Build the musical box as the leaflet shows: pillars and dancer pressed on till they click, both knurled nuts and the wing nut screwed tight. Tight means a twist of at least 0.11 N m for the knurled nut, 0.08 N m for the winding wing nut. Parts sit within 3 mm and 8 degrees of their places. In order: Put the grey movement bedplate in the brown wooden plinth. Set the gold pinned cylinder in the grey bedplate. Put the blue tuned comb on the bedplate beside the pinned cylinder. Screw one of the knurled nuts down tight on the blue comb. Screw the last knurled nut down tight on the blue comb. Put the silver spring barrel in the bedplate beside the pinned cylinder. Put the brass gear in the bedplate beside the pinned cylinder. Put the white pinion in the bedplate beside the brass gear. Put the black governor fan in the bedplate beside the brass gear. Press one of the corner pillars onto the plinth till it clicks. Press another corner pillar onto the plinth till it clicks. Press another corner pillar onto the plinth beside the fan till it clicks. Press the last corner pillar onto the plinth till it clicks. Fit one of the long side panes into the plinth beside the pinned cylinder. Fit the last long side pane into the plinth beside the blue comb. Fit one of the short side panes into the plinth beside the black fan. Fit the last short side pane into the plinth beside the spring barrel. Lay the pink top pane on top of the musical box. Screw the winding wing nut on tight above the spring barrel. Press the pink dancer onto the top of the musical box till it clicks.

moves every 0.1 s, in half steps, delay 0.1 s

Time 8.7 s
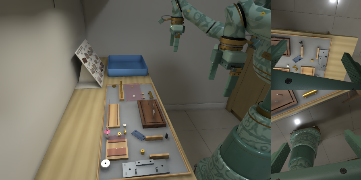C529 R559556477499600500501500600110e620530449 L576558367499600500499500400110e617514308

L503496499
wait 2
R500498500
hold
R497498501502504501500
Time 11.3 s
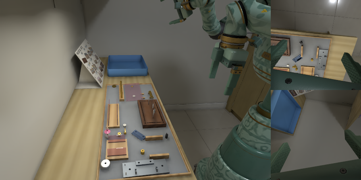C529 R544508479439527575450414491110e619532482 L577557367499600500499500400110e617513307

R517466444618460465500e513486569
R520466436634468468500e513480573
R519458431648476477500e512472575
R513450424652484491500e511466572
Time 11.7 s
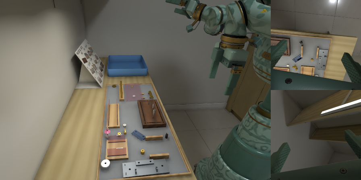C529 R548500466421478557448475418110e621529496 L577557367499600500499500400110e617513307

R510452422641492503500e508464564
R507462419630494513500e508464555
R506480416623496519500e508462551
R508504417620496519500e507460548
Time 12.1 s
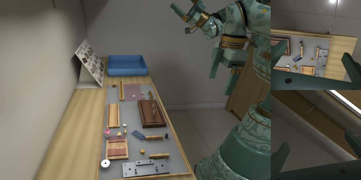C529 R550492449421439507451557434110e623522510 L577557367499600500499500400110e617513307

R508532421619496521500e510462547
R507560432615496519500e512462544
R506588447618496519500e514460543
R505608467613494516500e515460541
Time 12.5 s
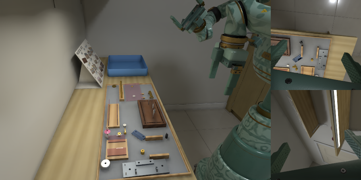C529 R552502433430447452440580498110e625514519 L577557367499600500499500400110e617513307

R504622487608490511500e513460536
R502626505600488505500
R502622519590486498500
R505608525578486487500
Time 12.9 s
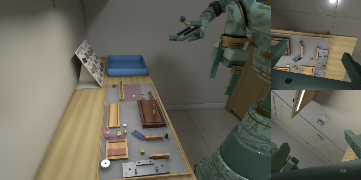C529 R553528431437493422433556549110e628506527 L577557367499600500499500400110e617513307

R507590526565486477500
R512566521552488468500
R514546516543492459500
R521528508535496453500
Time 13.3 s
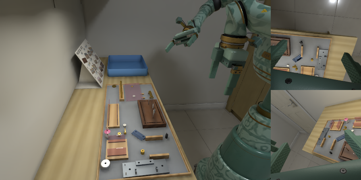C529 R555546437448539424436542564110e627498529 L577557367499600500499500400110e617513307

R525512504529502452500
R530502502527506451500
R534492504526508453500
R537486507527510455500
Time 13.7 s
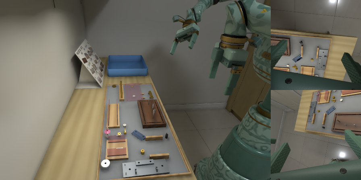C529 R561549438467569436454547575110e622489528 L577557367499600500499500400110e617513307

R538482514529512461500
R537480521529512465500
R536478527529514470500
R533474528531514473500
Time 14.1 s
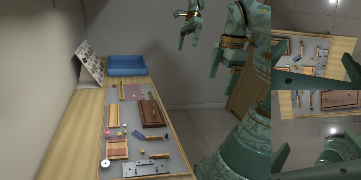C529 R568545442483588455475540588110e617479525 L577557367499600500499500400110e617513307

R530474529531514478500
R527474531527512482500
R524474532525512486500
R522474529526512488500e494464486
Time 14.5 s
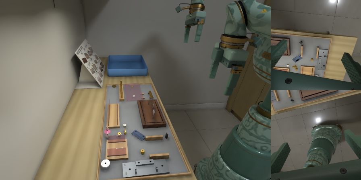C529 R574540450494597476489523597110e615468522 L577557367499600500499500400110e617513307

R519476525522510491500e494474486
R515476523520508492500e496478489
R512478521516508495500
R510484516513506496500
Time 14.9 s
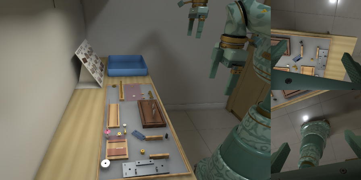C529 R578535456498600492498508600110e615462520 L577557367499600500499500400110e617513307

R509488513511504496500
R504490509508504497500
R504494504
R502496501502500501500
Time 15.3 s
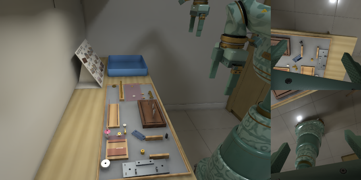C529 R579532458500600499501501600110e615458519 L577557367499600500499500400110e617513307

hold
hold
hold
L502480496
L503458495
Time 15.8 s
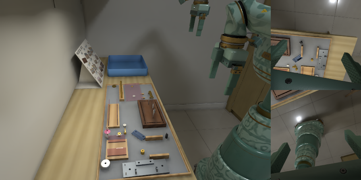C529 R579532458500600500501500600110e615458518 L577557367499600500499500400110e617513307

L504434491
L506420487
L506418487499500497500e485444486
L505430489
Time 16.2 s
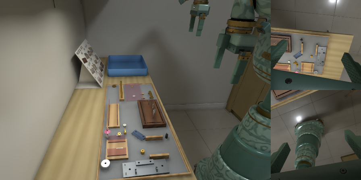C529 R579532458500600500501500600110e615458518 L577545365499600500499500400110e614503304

L504446493
L503464495
L502482496
L501494498
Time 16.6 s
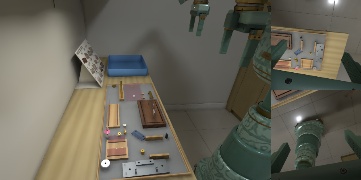C529 R579532458500600500501500600110e615458518 L578533364500600500499500400110e612495302

hold
hold
hold
B501499500
B504498501
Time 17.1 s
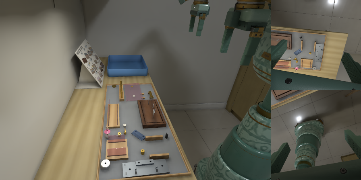C529 R579532458500600500501500600110e615458518 L578532363500600500499500400110e612494302

B507497502
B510495503
B512494504
B515493505
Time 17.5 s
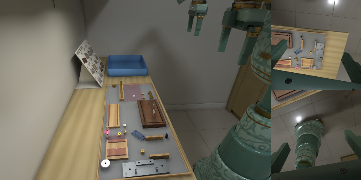C529 R576532459500600500500500600110e611458520 L576532364500600500500500400110e610494303

B517491505
R500500500 B519490506
B521489507
B523489507
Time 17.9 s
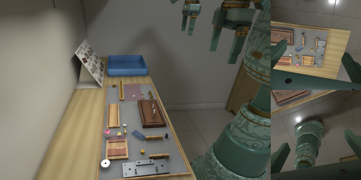C529 R569532461500600500499500600110e602458522 L570532366500600500502500400110e605494306

B525488507
B526487508
B528486509
B528486509
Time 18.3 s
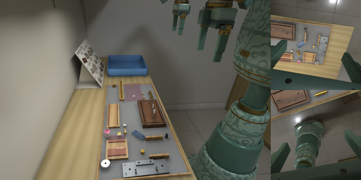C529 R557532464500600500496500600110e589458526 L560532369500600500504500400110e597494309

B529486509
B529486508
B528485508
B528486509
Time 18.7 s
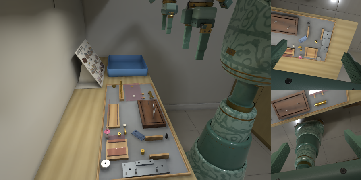C529 R543532467500600500494500600110e574458530 L548532372500600500506500400110e587494313

B528487509
B527487508
B525487507
B524488507
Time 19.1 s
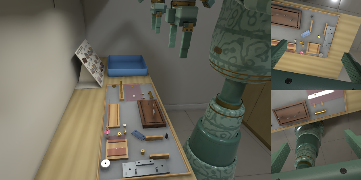C529 R529532470500600500491500600110e559458533 L537532375500600500509500400110e577494317

B522489507
B520490506
B518491506
B516492505
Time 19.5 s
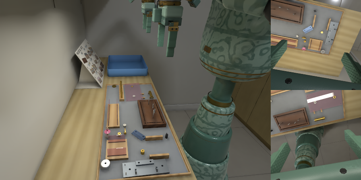C529 R518532472500600500489500599110e547458535 L529532377500600500511500401110e569494320

B514493504
B511494503
B508496503
B505498502
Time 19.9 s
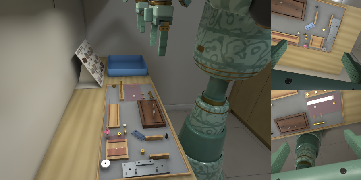C529 R512532473500600500488500599110e539458537 L523532378500600500512500401110e565494322

hold
hold
hold
hold
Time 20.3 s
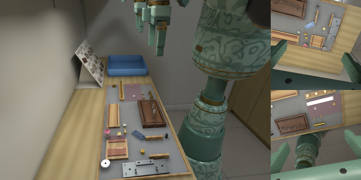C529 R510532472500600500488500599110e537458537 L522532378500600500513500401110e564494322

hold
hold
hold
hold
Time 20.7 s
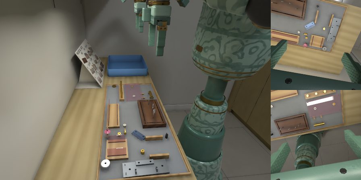C529 R510532472500600500488500599110e537458537 L522532378500600500513500401110e564494322

R502504501 L502504501e499494497
R500512500e500514500 L500512500e499488493
R500522500e497524501 L500522500e499492493
R500530500e497532501 L500530500e499502493
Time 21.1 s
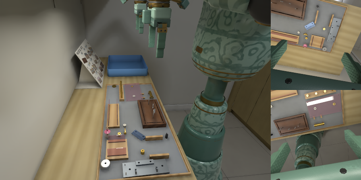C529 R510534472500600500488500599110e537459537 L522534378500600500513500401110e564493321

R502540501e497540501 L500538500e499512493
R502550501e496548500 L501548498e498522495
R500544500e496544500 L500544500e498524495
R500538500e497540501 L502538501e497524496
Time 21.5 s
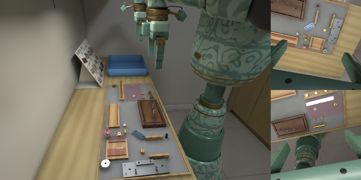C529 R510544473500600500488500599110e537468537 L522544378500600500513500401110e563495320

R500536500e497540501 L502536501e497526496
R502540501e497542501 L502540501e497528496
R500540500e496542500 L500540500e496530498
R500536500e496538500 L500534500e496528498
